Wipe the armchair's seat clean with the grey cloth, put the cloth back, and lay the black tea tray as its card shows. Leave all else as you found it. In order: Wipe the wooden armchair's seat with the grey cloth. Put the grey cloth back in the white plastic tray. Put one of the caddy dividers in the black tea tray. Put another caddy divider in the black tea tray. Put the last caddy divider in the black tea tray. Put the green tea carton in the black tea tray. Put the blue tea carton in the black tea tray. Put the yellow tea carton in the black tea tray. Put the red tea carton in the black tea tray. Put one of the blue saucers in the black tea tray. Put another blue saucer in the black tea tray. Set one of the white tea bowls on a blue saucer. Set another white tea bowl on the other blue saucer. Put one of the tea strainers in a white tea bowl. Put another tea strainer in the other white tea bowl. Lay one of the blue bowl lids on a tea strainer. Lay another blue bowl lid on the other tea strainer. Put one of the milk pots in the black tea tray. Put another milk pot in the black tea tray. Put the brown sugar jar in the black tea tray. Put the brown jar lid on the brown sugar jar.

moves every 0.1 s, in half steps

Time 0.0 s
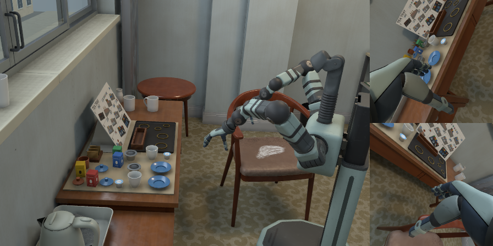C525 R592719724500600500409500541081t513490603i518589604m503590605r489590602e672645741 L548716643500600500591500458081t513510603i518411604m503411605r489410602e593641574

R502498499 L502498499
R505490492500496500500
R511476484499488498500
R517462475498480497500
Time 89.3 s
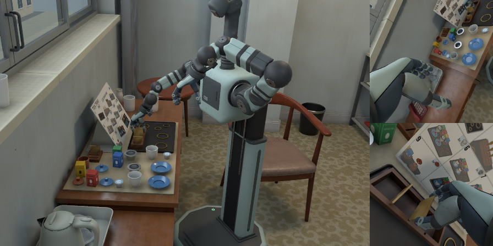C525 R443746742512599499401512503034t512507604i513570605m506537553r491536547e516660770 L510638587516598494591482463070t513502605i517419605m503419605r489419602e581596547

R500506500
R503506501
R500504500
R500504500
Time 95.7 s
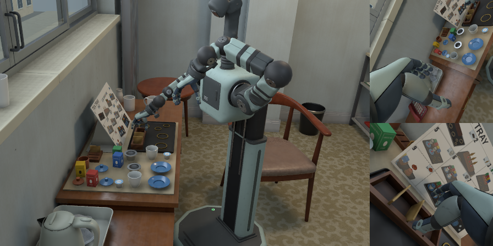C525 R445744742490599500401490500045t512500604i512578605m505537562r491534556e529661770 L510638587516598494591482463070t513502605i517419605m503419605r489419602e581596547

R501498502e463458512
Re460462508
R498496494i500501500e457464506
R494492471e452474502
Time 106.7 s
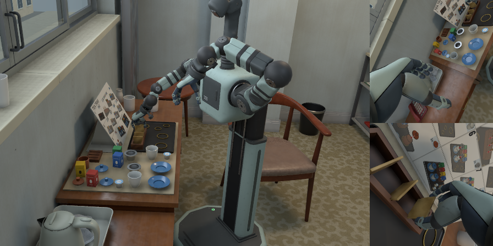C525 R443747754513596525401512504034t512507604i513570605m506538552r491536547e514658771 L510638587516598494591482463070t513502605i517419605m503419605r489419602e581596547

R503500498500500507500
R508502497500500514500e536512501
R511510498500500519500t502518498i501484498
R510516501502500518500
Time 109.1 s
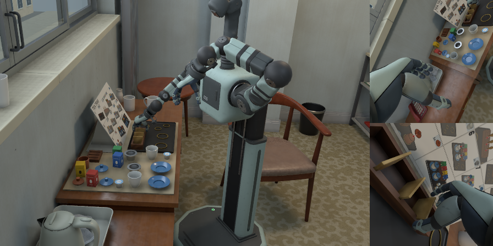C525 R445752754500597525400499504045t512500604i512579605m506537561r492534554e520662770 L510638587516598494591482463070t513502605i517419605m503419605r489419602e581596547

R502474499
R503462501
R503460501
R502470499e515494502
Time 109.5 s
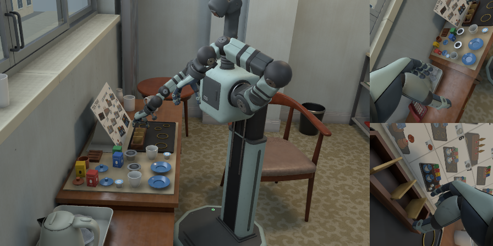C525 R445745754500597525400499504045t512500604i512579605m506537562r492534555e522659771 L510638587516598494591482463070t513502605i517419605m503419605r489419602e581596547

R502484499
hold
hold
hold
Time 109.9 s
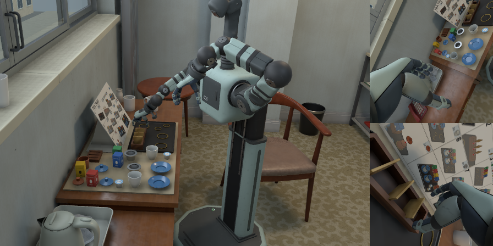C525 R445744754500597525400499504045t512500604i512579605m506537562r492534555e523659771 L510638587516598494591482463070t513502605i517419605m503419605r489419602e581596547

R495488484
R490478469498500501500
R481466451494500502500
R476458439491502501500
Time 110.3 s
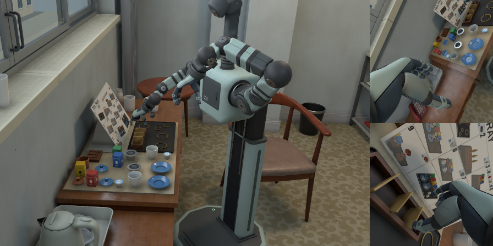C525 R443741749500597523400499504045t512500604i512579605m506537562r492534555e521658771 L510638587516598494591482463070t513502605i517419605m503419605r489419602e581596547

R474454433491502501500
R477458437493500500500
R481466451494500499500
R488474465e465498496
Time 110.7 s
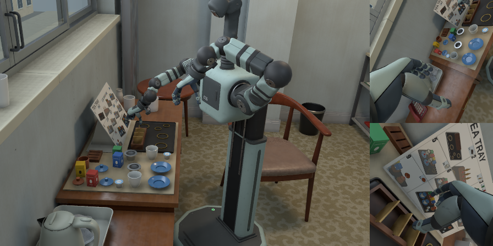C525 R437732735500598518400499505045t512500604i512579605m506537562r492534555e511657770 L509638587516598494591482463070t513502605i517419605m503419605r489419602e581596547

R495486482
hold
hold
R502498499498500501500
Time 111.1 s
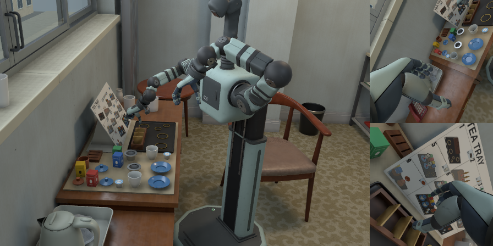C525 R437731733500598518400500505045t512500604i512579605m506537562r492534555e509657770 L510638587516598494591482463070t513502605i517419605m503419605r489419602e581596547

R500498500
hold
R503500501
R503508501e500510500 L503510501e499510498
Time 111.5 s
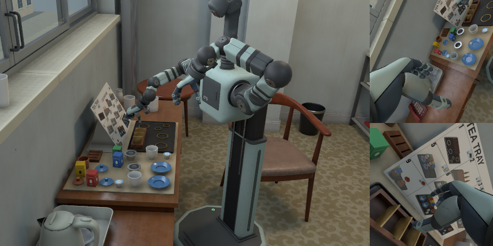C525 R437731733500599517400499505045t512500604i512579605m506537562r492534555e509658770 L510638587516598494591482463070t513502605i517419605m503419605r489419602e581596547

R503524501e500526500 L503526501e500526500
R502536499e500540500 L503538498e500540500
R502538499e500540500 L503536498e500540500
R502526499e500530500 L502526499e500530500
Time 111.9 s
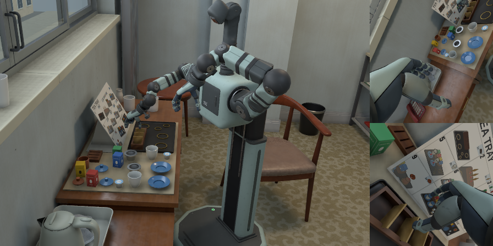C525 R437739733500599517400499505045t512500604i512579605m506537562r492534555e509664770 L510646587516598494591482463070t513502605i517419605m503419605r489419602e581603547

R503510501 L503512501
hold
hold
hold
hold
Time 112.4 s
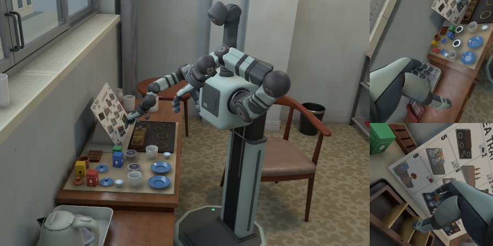C525 R437739733500599517400499505045t512500604i512579605m506537562r492534555e509666770 L510646587516598494591482463070t513502605i517419605m503419605r489419602e581604547

hold
Rt500498500i501502500m499500505
Rt500495500i504506500m499503521
Rt500492499i505508499m499529539
Rt500492499i506508499m500550537
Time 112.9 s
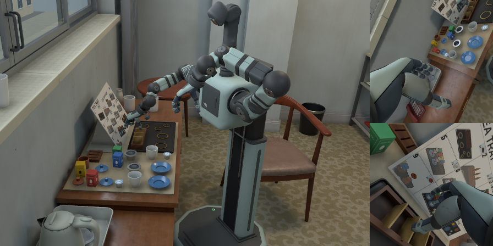C525 R437739733500599517400499505050t512497604i515582605m505536575r492534555e509666770 L510646587516598494591482463070t513502605i517419605m503419605r489419602e581604547

Rt500494499m499549522
Rm502529505
Ri501501500m501512499
hold
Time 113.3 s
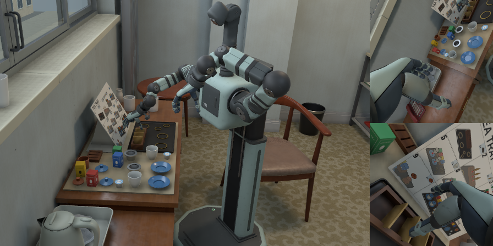C525 R437739733500599517400499505081t512489603i519589604m505587605r492534555e509666770 L510646587516598494591482463070t513502605i517419605m503419605r489419602e581604547

hold
R500498496t500502501m500499500
R492498477t500509501i500496501m500495500
R485498453t500512501i500493501m500491500
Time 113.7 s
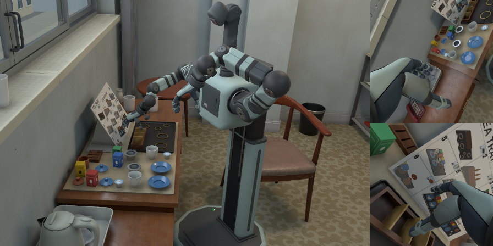C525 R436739732500599517400499505081t512491604i520589605m505587605r492534555e507665769 L510646587516598494591482463070t513502605i517419605m503419605r489419602e581604547

R475496423494500502500t501511501i500490501m500489500
R469494406488502500500t501508500i500490500m500494500
R466496401484502501500i500495500m500494500
R462500403484502501500t500502498i500496500m500496500
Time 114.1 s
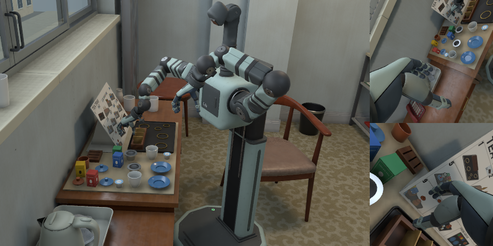C525 R430739713500599510400499506061t513503605i520577605m505578605r492534555e481652759 L509646587517598493591482463070t513502605i517419605m503419605r489419602e581604547

R462508403484502501500t500499499i500497500e387442396
R459512405487502501500t500502500i500499500m500499500e410474398
R465514425491500501500t500501500i500499500m500499500e436492417
R473510446496500500500
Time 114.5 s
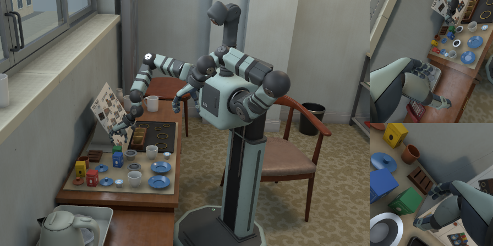C525 R422742694500600501400500507058t513504604i520575605m505575605r492534555e461644739 L510646587516598493591482463070t513502605i517419605m503419605r489419602e581604547

R486506474
R496500490
hold
hold
